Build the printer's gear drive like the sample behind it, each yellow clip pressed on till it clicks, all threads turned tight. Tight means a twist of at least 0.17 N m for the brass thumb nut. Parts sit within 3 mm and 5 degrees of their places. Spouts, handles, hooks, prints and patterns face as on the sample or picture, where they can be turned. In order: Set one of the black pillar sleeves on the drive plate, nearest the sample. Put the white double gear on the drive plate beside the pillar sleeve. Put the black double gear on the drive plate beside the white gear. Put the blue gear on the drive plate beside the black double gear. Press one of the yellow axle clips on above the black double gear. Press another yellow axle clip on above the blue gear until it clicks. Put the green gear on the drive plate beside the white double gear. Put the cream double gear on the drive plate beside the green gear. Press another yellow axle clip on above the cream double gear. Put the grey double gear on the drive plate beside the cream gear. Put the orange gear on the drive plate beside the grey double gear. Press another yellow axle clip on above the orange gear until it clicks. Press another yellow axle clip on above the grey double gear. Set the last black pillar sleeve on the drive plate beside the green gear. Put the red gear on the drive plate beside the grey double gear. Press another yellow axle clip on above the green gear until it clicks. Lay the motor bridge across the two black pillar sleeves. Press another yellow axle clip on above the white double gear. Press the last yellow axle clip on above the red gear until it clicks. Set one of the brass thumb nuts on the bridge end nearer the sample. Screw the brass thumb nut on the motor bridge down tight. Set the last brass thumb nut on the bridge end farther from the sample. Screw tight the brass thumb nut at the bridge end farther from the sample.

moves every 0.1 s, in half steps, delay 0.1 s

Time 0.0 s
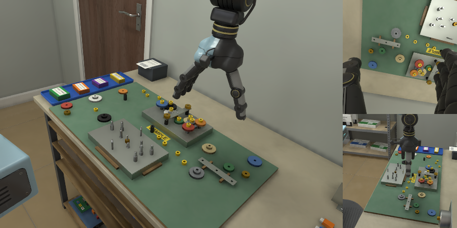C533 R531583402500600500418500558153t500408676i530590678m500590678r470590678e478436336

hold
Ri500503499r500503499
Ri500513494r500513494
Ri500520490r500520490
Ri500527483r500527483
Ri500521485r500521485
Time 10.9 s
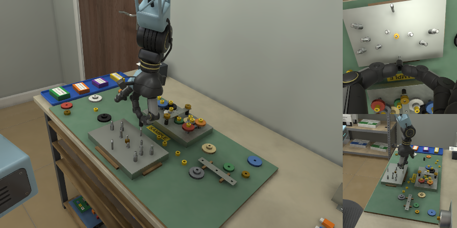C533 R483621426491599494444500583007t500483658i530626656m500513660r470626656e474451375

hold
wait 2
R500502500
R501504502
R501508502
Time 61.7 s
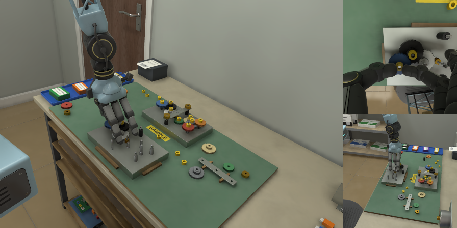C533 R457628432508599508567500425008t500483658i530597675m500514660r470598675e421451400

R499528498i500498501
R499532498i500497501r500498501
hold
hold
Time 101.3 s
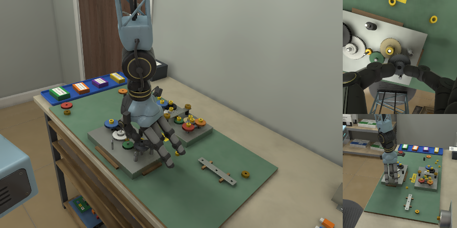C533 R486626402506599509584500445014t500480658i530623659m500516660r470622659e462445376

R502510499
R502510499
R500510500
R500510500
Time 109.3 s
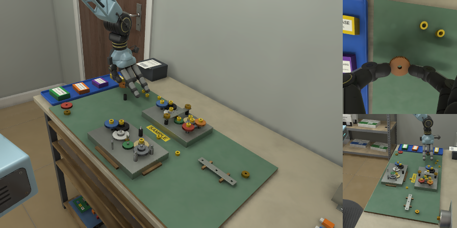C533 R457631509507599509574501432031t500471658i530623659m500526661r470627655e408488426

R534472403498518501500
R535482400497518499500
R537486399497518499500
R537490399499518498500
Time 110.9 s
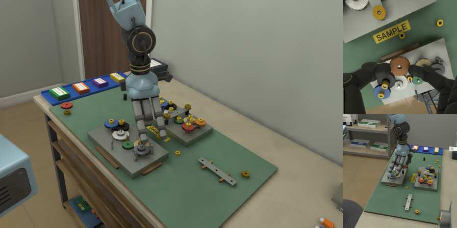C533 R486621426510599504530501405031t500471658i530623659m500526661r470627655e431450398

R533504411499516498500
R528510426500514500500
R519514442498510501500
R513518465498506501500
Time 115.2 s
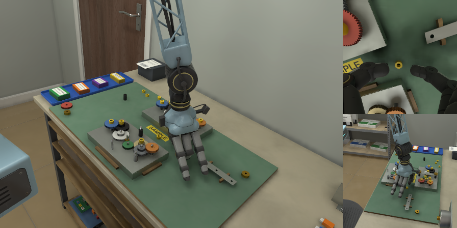C533 R516639412510599504537500407038t500468658i530624657m500530660r470625656e467463393

R498510501m500490500
R498512501m500495500
R500514500t500502500m500495500
R500514500t500502500
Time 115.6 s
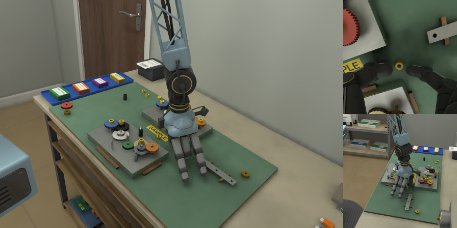C533 R516641412510599504537500407024t500475658i530624657m500521660r470625657e469464394

R500510500t500503500
Rt500501500
Rt500504498i500498502m500493497r500498502
Rt500501500i500501500m500500499r500499500
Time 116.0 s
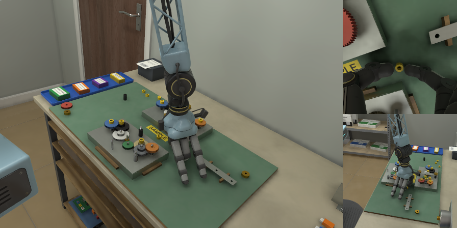C533 R516643412510599504537500407019t500477658i530624657m500518660r470625657e470466394

Rt500504500m500499500
Rt500504500m500498501
R500498500t500505500m500496501
Rt500505500m500496501
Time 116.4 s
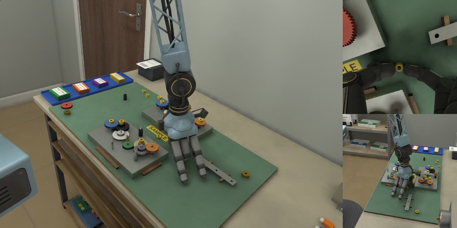C533 R516643412510599504537500407012t500480658i530624658m500515660r470620661e470466394

Rt500500499m500499500
Rt500502498i500499501m500496497r500504497
Ri500497503m500495497r500501499
Rt500504498i500495504m500494497r500499501
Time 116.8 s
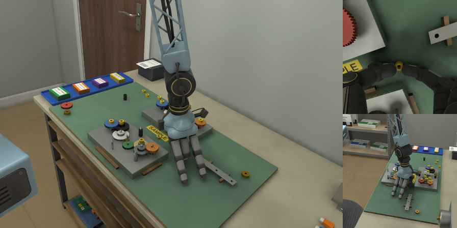C533 R516642412510599504537500407009t500482658i530623658m500514660r470621661e470466394

Ri500494505r500496504
Ri500493505m500493497r500493505
Rt500505498i500492506r500494505
R500498500t500506497i500492506m500492496r500492506
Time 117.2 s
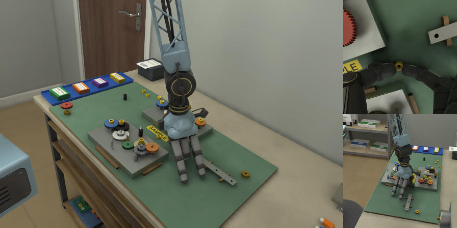C533 R516642412510599504537500407009t500482658i530615665m500513660r470617663e470466394

R500496500i500492505m500491496
R500488500t500507496i500493505m500490495r500492505
R497480499i500494504r500492505
R485466495i500495503r500492505
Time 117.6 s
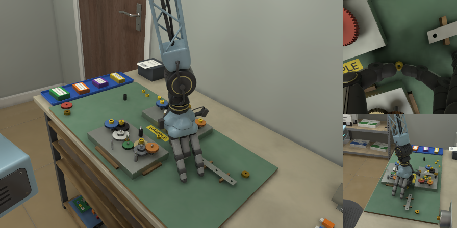C533 R516641412510599504537500407009t500482658i530607670m500513660r470612667e469465394

R471452488500498500500i500499501r500492505
R452444481i500499500r500492504
R439442476500496500500
R435446473500496500500i500503498r500496502
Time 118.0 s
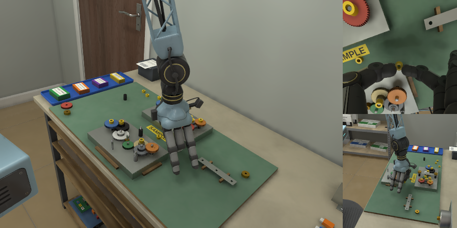C533 R508631409510599505538500408009t500482658i530603673m500513660r470600674e462456391

R439454473500496500500r500495502
R447472477
R457490483498498501500
R476506492
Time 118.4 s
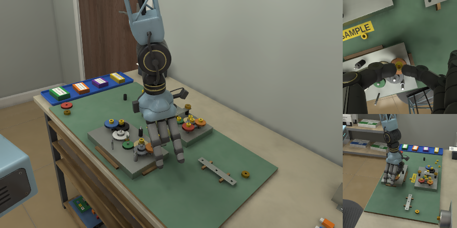C533 R497623405510599505540501408009t500482658i530606672m500513660r470596676e453446384

R491514497
R499514498
R500508500
hold
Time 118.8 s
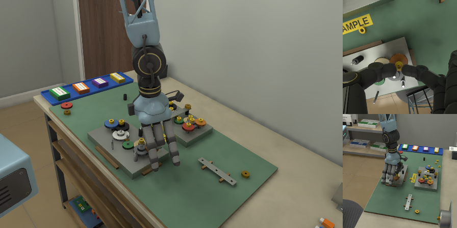C533 R494625403510599505541500409009t500482658i530606671m500513660r470595676e454446384

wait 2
R500502500
R497506499
R497508499
R497508499
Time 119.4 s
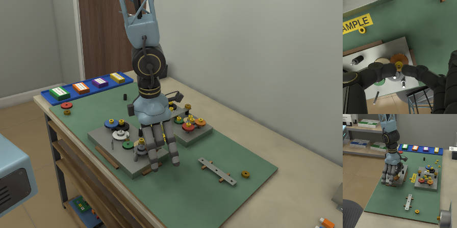C533 R494626404510599505541500409009t500482658i530606671m500513660r470595676e454447385

R500508500
R500510500
R500508500
hold
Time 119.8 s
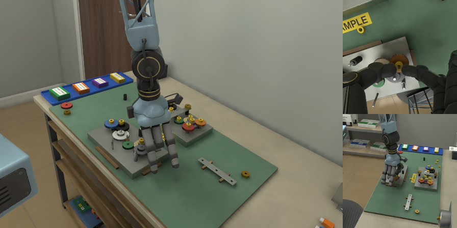C533 R494627404510599505541500409009t500482658i530606671m500513660r470595676e456448385

hold
hold
Rt500503499i500501500m500495498
R500498500t500499500m500499500
Rm500501500
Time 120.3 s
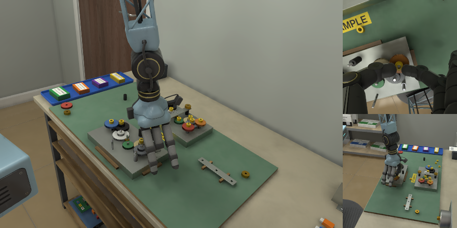C533 R494628404510599505541500409009t500482658i530607671m500513660r470595676e457448385

R503498501t500499500i500500501
Rt500498500i500498502m500502500
Rt500499500i500507495m500503500r500512494
Ri500513491m500503500r500520489
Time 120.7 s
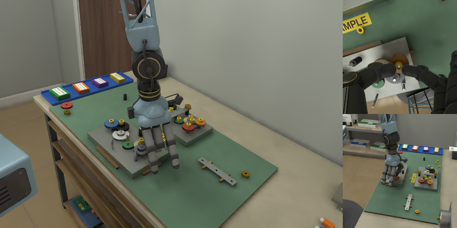C533 R494628404510599505541500409011t500481658i530607671m500514660r470595676e456448385

Rt500501500i500513490r500520488
Rt500503500i500512490m500498500r500519486
R500502500t500506500i500508493m500495500
hold
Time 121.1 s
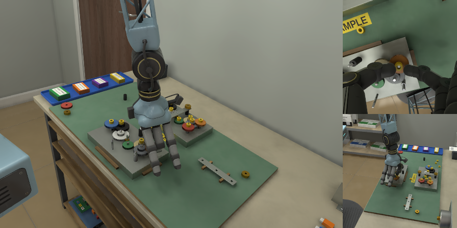C533 R494628404510599505541500409013t500481658i530617663m500516660r470617663e456448385

Rt500500499m500495500
Rt500502498i500502498m500497498
Rt500504497i500499501m500494496r500495504
Rt500507496i500494505m500491495r500493506
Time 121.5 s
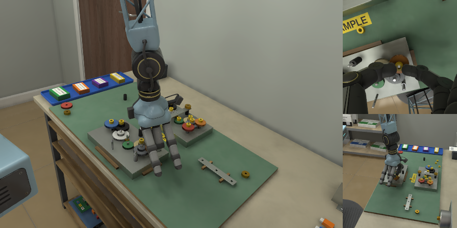C533 R494628404510599505541500409009t500482659i530623659m500513661r470624657e457448385

Ri500492507m500491495r500492506
Rt500507496i500491507m500490495r500492506
R500502500t500509495m500487493r500492506
R500506500t500515491m500479487r500492505
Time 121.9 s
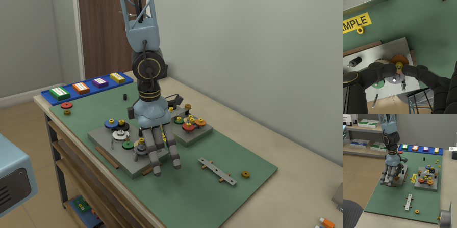C533 R494628404510599505541500409009t500482659i530614666m500514660r470615664e457448385

R500512500t500519488i500499500m500472481r500492505
R500520500i500499500r500492505
R500526500m500472481r500492505
R502530499i500502498r500492504
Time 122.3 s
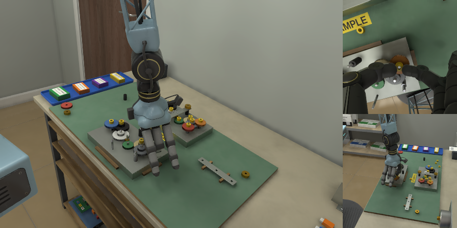C533 R494628404510599505541500409009t500482658i530606671m500514660r470606671e458449385

R502532499r500493503
R502532499i500505497r500494503
hold
R502518499
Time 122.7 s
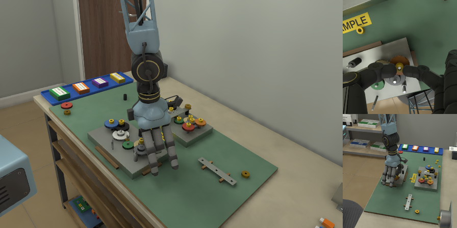C533 R494629404510599505541501409010t500482656i530603673m500515657r470597675e459449385

R501508497
R502500499
R502496499
hold
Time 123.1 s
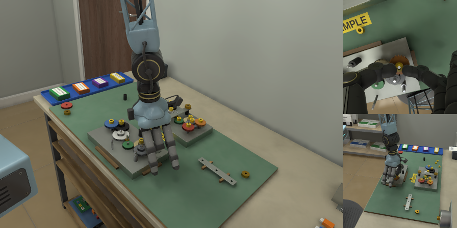C533 R494629404510599505541500409009t500482658i530608670m500514659r470595676e458449385

hold
hold
Rt500510494m500484491
Rt500500499m500499500
R500490500t500499500m500501500
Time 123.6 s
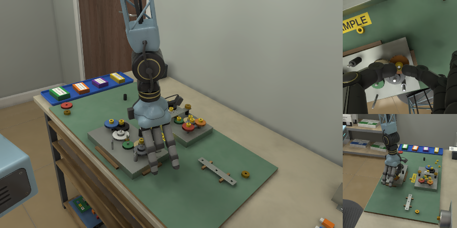C533 R494628404510599505541500409008t500482659i530608670m500513660r470595676e457449385

R500476500t500499500
R500456500t500499500m500502500
R499442506500498500500t500496500i500507495m500505500r500514493
R505436526500490500500t500497500r500517491
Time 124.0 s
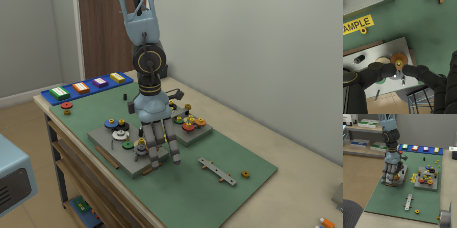C533 R494622404510599505541500409011t500481658i530608670m500515660r470595676e452445384

R507448548500482500500i500506495m500503500r500521487
R512488566498478501500i500506495r500516488
R513530575497474499500r500510492
R514558577499474498500i500508494r500505496
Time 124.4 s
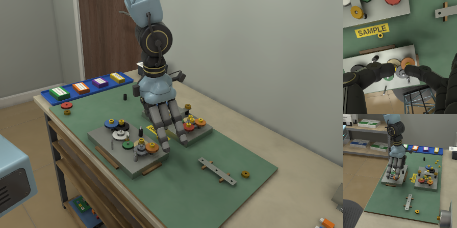C533 R496615414509599506552500415017t500479658i530613667m500518660r470618663e442442384

R514564572502476499500i500505496r500503497
R513562561503478501500t500501500i500505496r500505496
R510562551503482501500i500505496r500504496
R507556536502488499500
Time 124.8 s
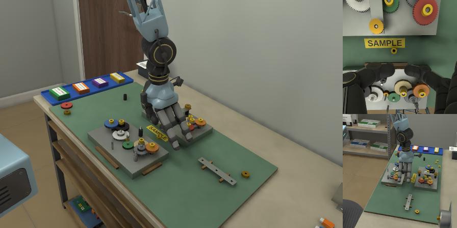C533 R499628428508599507566500425017t500479658i530618663m500518660r470622659e449454395

R503550522502492499500i500505496
R502536511i500504496
R502526503
R500514500i500504496
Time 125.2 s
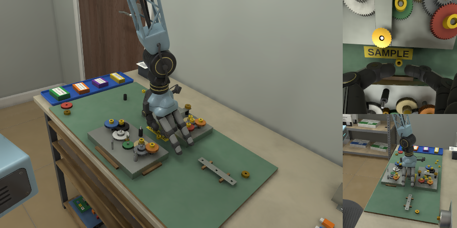C533 R499637433508599507570500428016t500479658i530621660m500518660r470624657e455462400

R499508498
hold
hold
hold
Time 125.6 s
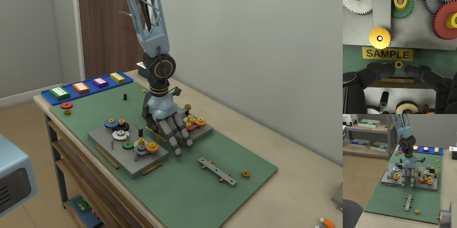C533 R499639433508599508570500428016t500479658i530621660m500518660r470624657e456464401

R500510500
R500518500
R502520499
R502516499
hold
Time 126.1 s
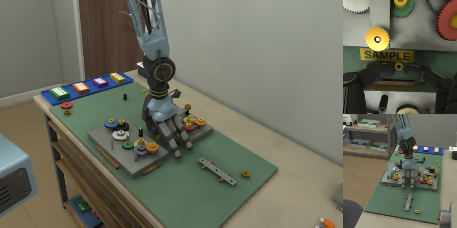C533 R500641433508599508570500428016t500479658i530621660m500518660r470624657e458466401

R498504501
hold
hold
R500498500t500502500i500503497m500498500
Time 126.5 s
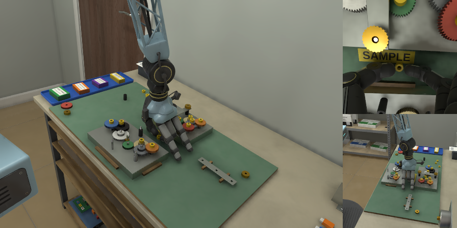C533 R499643433508599508570500428016t500479658i530621660m500518660r470624657e459467402

Rt500505500m500495500
Rm500495500
Rt500504500m500495500
Rt500500499m500498499
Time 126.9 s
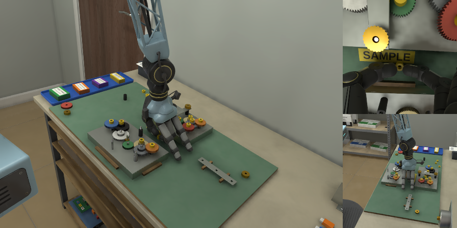C533 R499642433508599508570500428009t500483658i530620661m500515661r470624657e459466402

R500498500t500501498i500502498m500495497r500496503
Ri500499500r500494505
R500496500t500503498i500499501m500495498r500494505
R502488499i500499501r500495504
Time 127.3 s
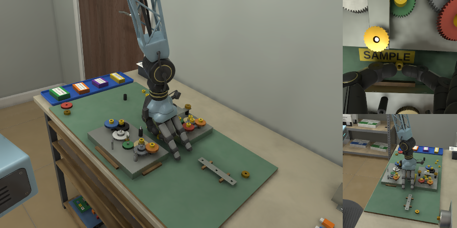C533 R499642433508599508570500428008t500482658i530617664m500513659r470620660e458466401

R502474499t500504498i500499501m500494498r500493505
R498454497t500505498i500497502m500493497r500492506
R495438492i500496503r500492505
R489430472500502500500t500506497i500496503m500492496r500492505
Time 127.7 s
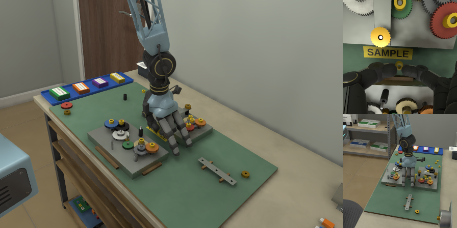C533 R499635432508599508570500428008t500483658i530614666m500513660r470612666e456462400

R479432449498504501500t500507497i500494504m500491495r500492505
R469448427498506501500i500495503m500490495r500493504
R462468417500508500500r500492504
R463486412500508500500t500507496i500495503r500492504
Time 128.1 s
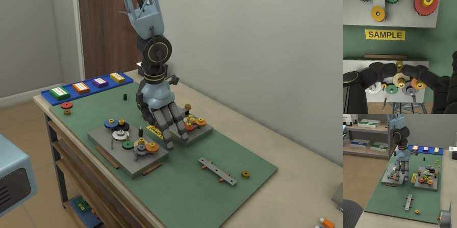C533 R494623421508599508567500426007t500483658i530608670m500513660r470603672e449450391

R465494418498506501500i500494504
R470500433498506501500
R476506449r500497501
R486514468498502501500i500500499r500498501
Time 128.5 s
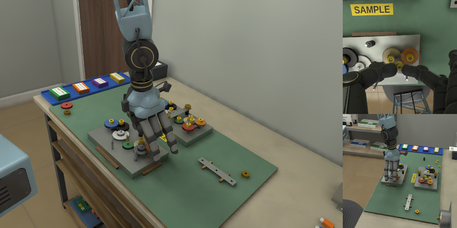C533 R487622405509599508564500423007t500483659i530603673m500513660r470596675e452443381

R495518484
R498514497i500499500
R500508500i500495502
hold
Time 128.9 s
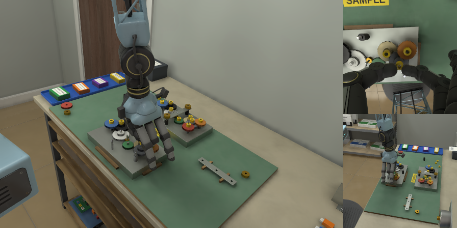C533 R486625402509599507563500423007t500483659i530602673m500513660r470595676e456444379

Ri500495502
Ri500496502
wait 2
R500502500
R497504499
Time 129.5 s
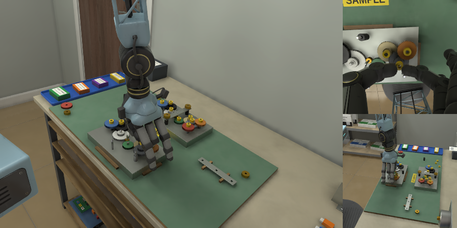C533 R486625402508599507563500423007t500483659i530595676m500513660r470595676e456444380

R497506499
R500508500
R502508499
R500508500
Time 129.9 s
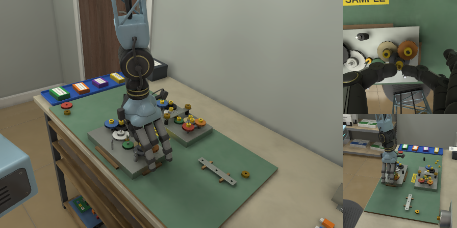C533 R486626402509599507563500423007t500483658i530594676m500513660r470595676e458445380

R500508500
hold
hold
hold
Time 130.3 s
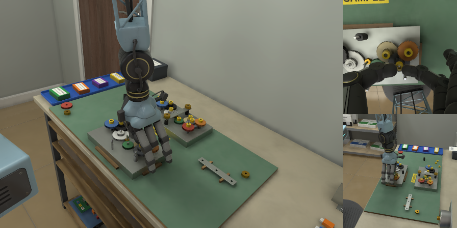C533 R486627402508599507563500423008t500483658i530594676m500513660r470595676e459446380

R502506499t500509495i500502499m500488493r500502499
R502512499t500514491i500505498m500479487r500505498
R502518499t500519488i500503498m500472481r500503499
R502524499i500500499r500501500
